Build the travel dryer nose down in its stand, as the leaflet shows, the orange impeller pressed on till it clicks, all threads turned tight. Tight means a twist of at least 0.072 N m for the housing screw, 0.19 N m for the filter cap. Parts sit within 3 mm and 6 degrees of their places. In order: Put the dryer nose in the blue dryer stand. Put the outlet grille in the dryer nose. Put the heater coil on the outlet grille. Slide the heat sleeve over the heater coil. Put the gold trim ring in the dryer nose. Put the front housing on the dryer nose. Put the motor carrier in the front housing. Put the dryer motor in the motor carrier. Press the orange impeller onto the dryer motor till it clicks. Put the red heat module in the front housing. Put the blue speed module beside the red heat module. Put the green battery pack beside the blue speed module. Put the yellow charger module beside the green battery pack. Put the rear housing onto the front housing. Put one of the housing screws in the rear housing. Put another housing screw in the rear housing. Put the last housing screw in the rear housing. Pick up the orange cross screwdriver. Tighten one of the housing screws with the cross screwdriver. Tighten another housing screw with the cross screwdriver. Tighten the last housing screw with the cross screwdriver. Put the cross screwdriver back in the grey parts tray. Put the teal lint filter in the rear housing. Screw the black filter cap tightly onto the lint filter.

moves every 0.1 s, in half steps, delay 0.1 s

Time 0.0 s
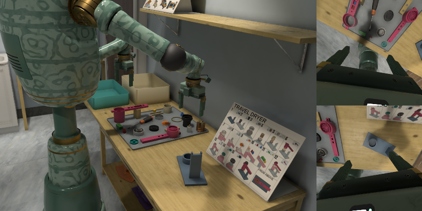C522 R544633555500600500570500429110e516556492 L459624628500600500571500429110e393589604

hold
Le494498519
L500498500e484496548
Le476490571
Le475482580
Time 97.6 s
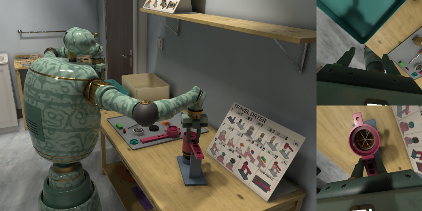C522 R546663537500600498599500510032e494607488 L406650706500600501584501446080e334606706

R500510500
R500512500
R500498500
hold
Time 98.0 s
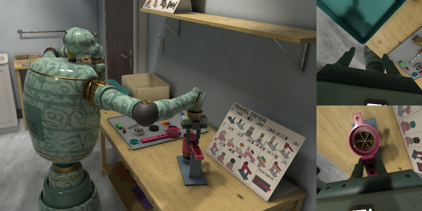C522 R546665537500600497599500510032e494607489 L406650706500600501584500446080e334606706

hold
hold
R498498499
hold
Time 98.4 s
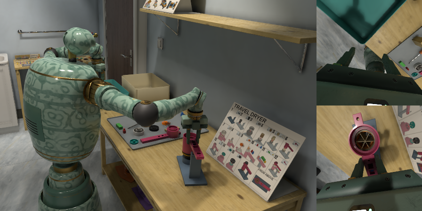C522 R546664537500600498599500510032e494607488 L406650706500600501584501446080e334606706

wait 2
R500500500
R500504500
R498508499
R498510499
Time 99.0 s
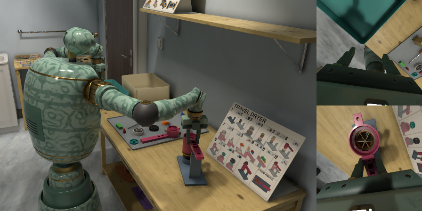C522 R546665537500600498599500510032e494607488 L406650706500600501584501446080e334606706

R498510499
R499510497
hold
R500500500500500500500
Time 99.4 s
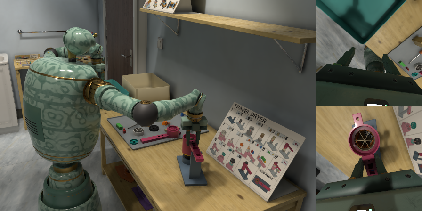C522 R546666537501600499599499510032e494607488 L406650706500600501584501446080e334606706

hold
R500498500498500499500
hold
hold
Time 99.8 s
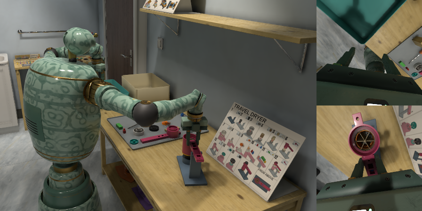C522 R546666537501600499599499510032e494607488 L406650706500600501584501446080e334606706

hold
R500500500500500500510
R500500500500500500509
hold
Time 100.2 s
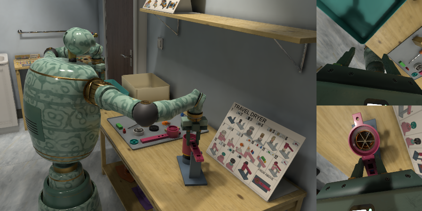C522 R546666537501600499599499510032e494607488 L406650706500600501584501446080e334606706

hold
R498498499
R498484499
R498464499
R491456508
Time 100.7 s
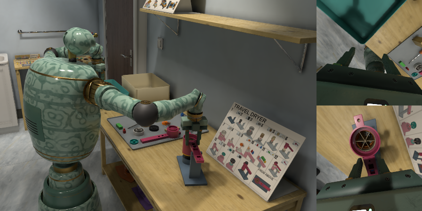C522 R546665537501600499599499510041e494607488 L406650706500600501584501446080e334606706

R480460523497500501536
R464474548
R446490571500502500500
R433502582
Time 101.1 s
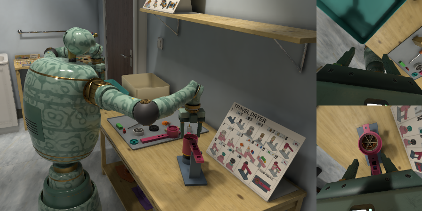C522 R541657545501600498599499510077e496606490 L406650706500600501584501446080e334606706

R430510584
R431516585502500501500
R432520588
R431522585502502501500
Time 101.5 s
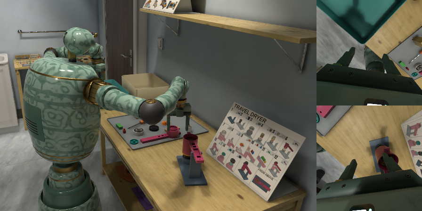C522 R529659560501600498600499509077e501608494 L406650706500600501584501446080e334606706

R431524585
R431526585
R432528584e546530577
R434528585502502501500
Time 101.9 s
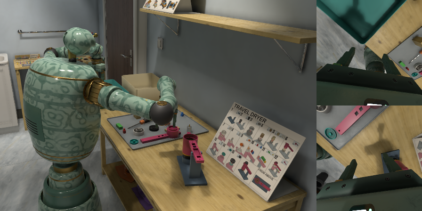C522 R513665580501600498600499508077e513616511 L406650706500600501584501446080e334606706

R434528585
R432534584
R433536582
R434538580
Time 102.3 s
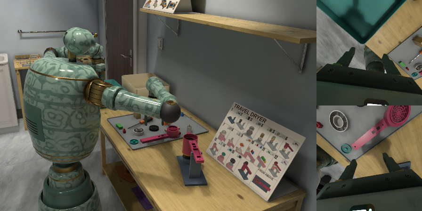C522 R499672598501600499600499507077e520623533 L406650706500600501584501446080e334606706

R436540581503502502500
R438546578
R443552573
R455550555
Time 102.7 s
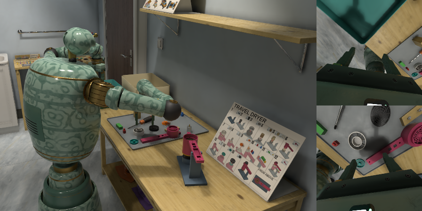C522 R487680613501600499600500507077e520629549 L406650706500600501584501446080e334606706

R470544536
R486530517
hold
hold
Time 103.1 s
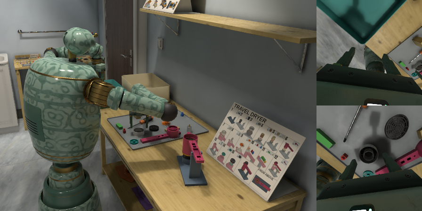C522 R480689621500600500600500506077e517636560 L406650706500600501584501446080e334606706

hold
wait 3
R501498498
hold
hold
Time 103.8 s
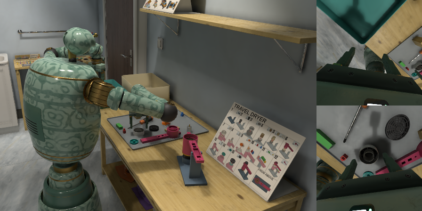C522 R481689621500600500600500506077e518636559 L406650706500600501584501446080e334606706

R498512503
R499524506
R498526503499500502500
R499522502
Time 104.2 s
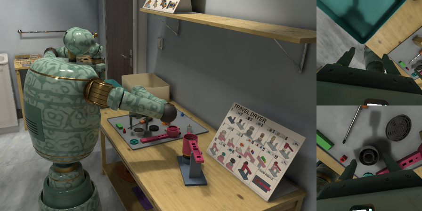C522 R481691622500600500600500507077e517637560 L406650706500600501584501446080e334606706

R498512499
hold
hold
R500500500500500500481
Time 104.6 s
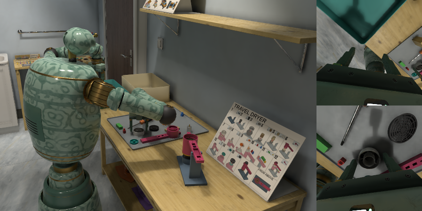C522 R480695622500600500600500507077e516639560 L406650706500600501584501446080e334606706

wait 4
R498498499500500500493
R498498499500500500504
hold
hold
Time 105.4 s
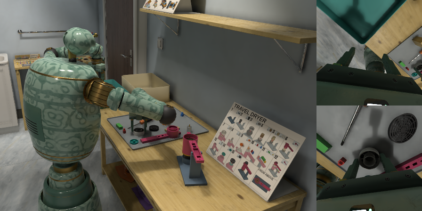C522 R480695622500600499600500507062e516639560 L406650706500600501584501446080e334606706

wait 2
R510478490
R520456477
R538440457
R552436440e517456425
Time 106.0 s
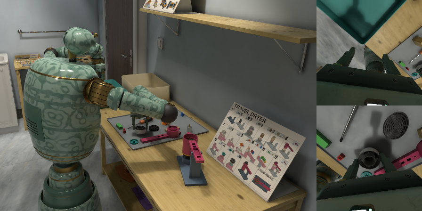C522 R483689619500600500600500507062e518636557 L406650706500600501584501446080e334606706

R564436428
R568442424498498499500
R569444422
R570448420
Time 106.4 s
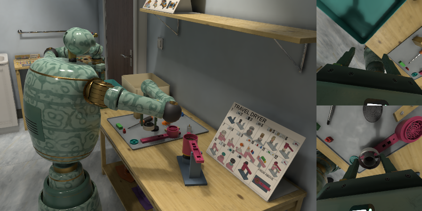C522 R498675602500600500600500507062e520624534 L406650706500600500584500446080e334606706

R573450419
R573452419498498499500
R573454419
R574456418
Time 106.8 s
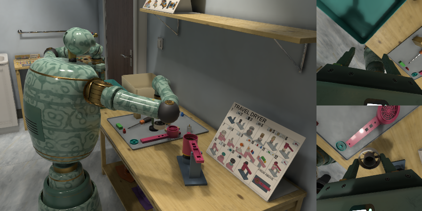C522 R513665586500600500600500508062e514616514 L406650706500600501584500446080e334606706

R575458416
R575462416
R575466416498498499500
R574470418
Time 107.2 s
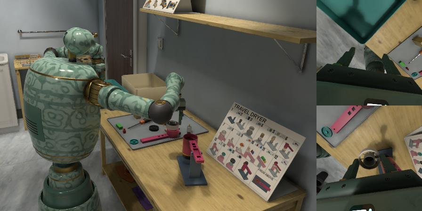C522 R529656568500600500600500509062e506611501 L406650706500600501584500446080e334606706

R575476416
R572484421
R556502437498498499500
R537518459
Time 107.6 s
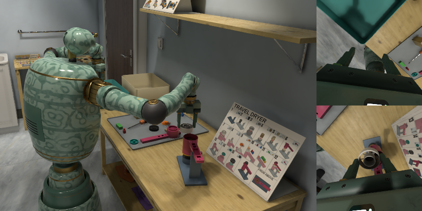C522 R543653553499600500600501510062e501608495 L406650706500600501584501446080e334606706

R518516480
hold
hold
hold
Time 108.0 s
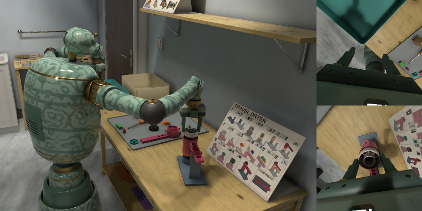C522 R545656550500600499599500510062e501608494 L406650706500600501584501446080e334606706

hold
hold
hold
R497500501
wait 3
R501502498
R501506498
